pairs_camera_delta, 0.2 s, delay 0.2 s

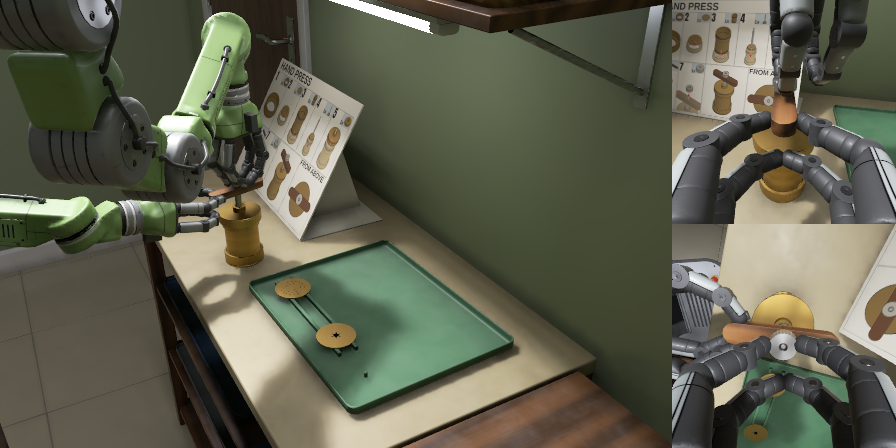R -173 -83 1245, 3 88 47, 67 -37 64, 18, tips 18 -17 146, 18 17 146, -18 5 143, -18 -5 142. L -225 -33 1247, 77 -14 62, 62 35 -70, 16, tips 18 16 146, 18 -16 146, -18 -6 142, -18 5 142. Base. Camera 683, -3 -88 -47

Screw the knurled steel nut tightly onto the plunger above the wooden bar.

R: position x=+2 y=-1 z=+1 rotation rx=-0.3 ry=-4.4 rz=-2.3 grip=+5 thumb thumb_x=+0 thumb_y=-3 thumb_z=+0 index index_x=+0 index_y=+3 index_z=+0 middle middle_x=+0 middle_y=+3 middle_z=+0 ring ring_x=+0 ring_y=-3 ring_z=+1 | L: position x=+0 y=+0 z=+0 grip=-15 thumb thumb_x=+0 thumb_y=-18 thumb_z=-8 index index_x=+1 index_y=+25 index_z=-12 middle middle_x=+0 middle_y=+13 middle_z=-7 ring ring_x=+0 ring_y=-13 ring_z=-7 | base forward=+0 left=+0 turn_left=+0.0
